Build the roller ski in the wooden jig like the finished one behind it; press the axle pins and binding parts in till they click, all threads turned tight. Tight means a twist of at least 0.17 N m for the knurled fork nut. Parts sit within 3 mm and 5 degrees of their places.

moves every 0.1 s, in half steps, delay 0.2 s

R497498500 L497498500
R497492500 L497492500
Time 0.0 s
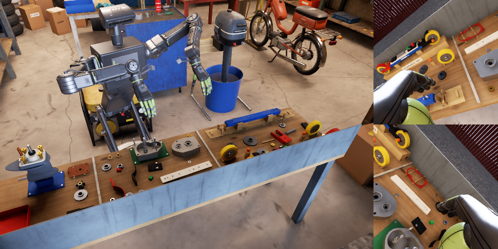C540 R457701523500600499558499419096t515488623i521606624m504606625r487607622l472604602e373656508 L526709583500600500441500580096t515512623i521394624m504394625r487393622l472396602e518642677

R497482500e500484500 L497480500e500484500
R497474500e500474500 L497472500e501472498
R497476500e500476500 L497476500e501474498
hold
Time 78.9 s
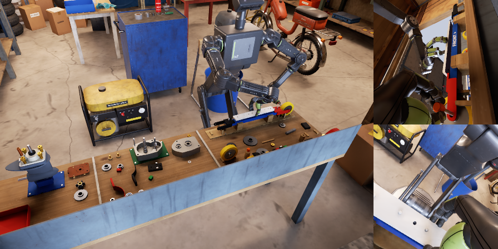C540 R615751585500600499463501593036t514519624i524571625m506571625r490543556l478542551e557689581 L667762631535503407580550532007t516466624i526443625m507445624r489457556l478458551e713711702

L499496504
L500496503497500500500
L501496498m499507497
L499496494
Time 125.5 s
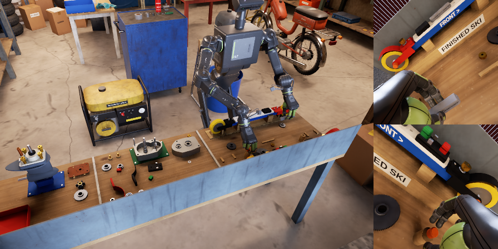C540 R593757509501600499535499406032t515523625i524571625m506570626r491540566l479539559e528689581 L661749572500600500463500593011t515466624i524440625m506440625r490457556l478458551e675734661

hold
Rt500506500i500495500m500494500
Rt500505500i500493500m500494500
Rt500505500i500493500m500494500
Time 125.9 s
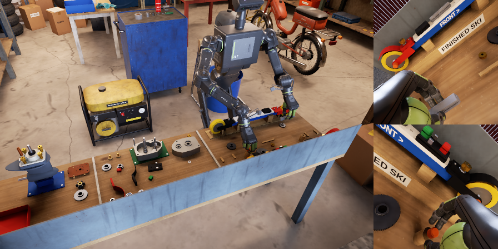C540 R593758509500600499535499406022t515529625i524567626m506565626r491540566l479539559e528689581 L661749572500600500463500593011t515466624i524440625m506440625r490457556l478458551e675734661

Rt500505500i500494500m500494500
Rt500505500i499493500m500499500
Rt500500499i499493499
Rm500500499
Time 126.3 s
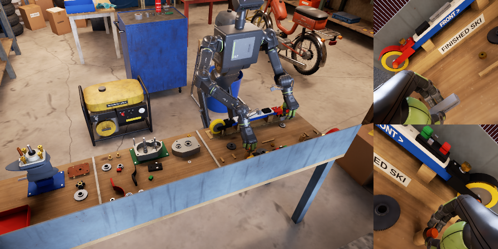C540 R593757509500600499535499406012t515532625i524559626m507560626r491540566l479539559e528689581 L661749572500600500463500593011t515466624i524440625m506440625r490457556l478458551e675734661

Rt501512496i499495498m499492497r500501499l500500499 Lt500483494m500510495
Rt502520494i498492497m499489496r500500497l501500497
Rt502523492i498491496m499488495
Ri498490496r500500497
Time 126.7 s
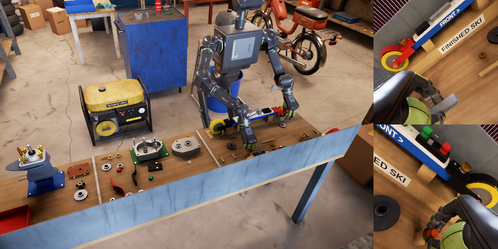C540 R593758509500600499535499406010t516533624i524557626m506559626r491540565l479539558e528689581 L661749572500600500463500593011t514466624i524440625m506440625r490457556l478458551e675734661

Rt501520493r500500497l501500497
R500498503
Rr499500497
Rr499500497l500500498
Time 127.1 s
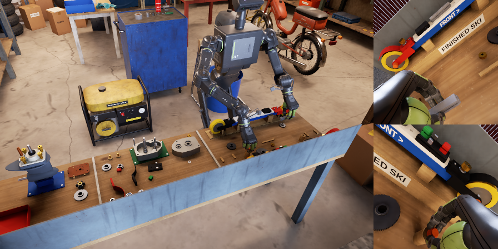C540 R593758509500600499535499406009t516535624i524557626m506559626r491540561l480539555e528689581 L661749572500600500463500593011t514466624i524440625m506440625r490457556l478458551e675734661

hold
Rr500501497l500501498
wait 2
Rr500501499l500501499
R498498503
hold
Rr499501499l500501500
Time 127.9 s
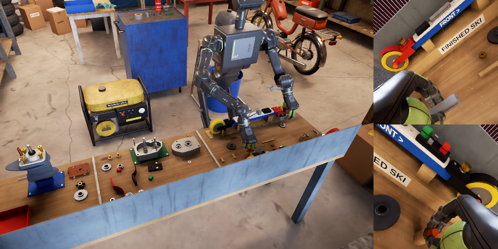C540 R593758509500600499535499406009t516535624i524557626m506560626r490541557l479540551e528689581 L661749572500600500463500593011t514466624i524440625m506440625r490457556l478458551e675734661

hold
hold
R500488503t501521492i498489495m500488494r500502499 L500482503
R500476503t501524491i497488495m500486494 L500466503
R500456503t501526489i497486494m499485492 L499460502e509484479
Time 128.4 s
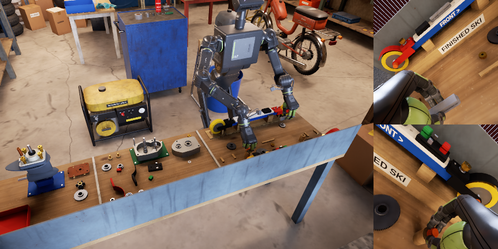C540 R593757509500600499535499406009t516535624i524557626m506560626r490542556l478542551e528689581 L662748572500600500463500593011t514466624i524440625m506440625r490457556l478458551e675734660

R500442503i497487495m499485493 L499466502
R500432503t502528488e495462494 L500480503502500501500
R500426503e494460495
R500436503 Lt502483494
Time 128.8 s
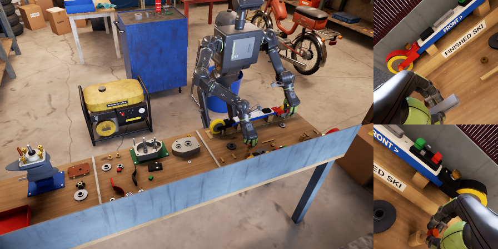C540 R592746509500600499535499406008t515535624i524556625m506560626r490543556l478542551e525683580 L661742572500600500463500593011t514466624i524440625m506440625r490457556l478458551e677731657

R502452504502498501500 L500498503
R503472502
R502490501500500500500
hold
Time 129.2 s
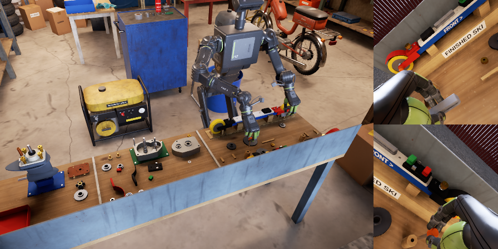C540 R593736509500600499536499407008t515535624i524556625m507560626r490543556l478542551e524678580 L661742572500600500463500593011t515466624i524440625m506440625r490457556l478458551e677731657

Rm499484492
hold
B495494500
B486484500
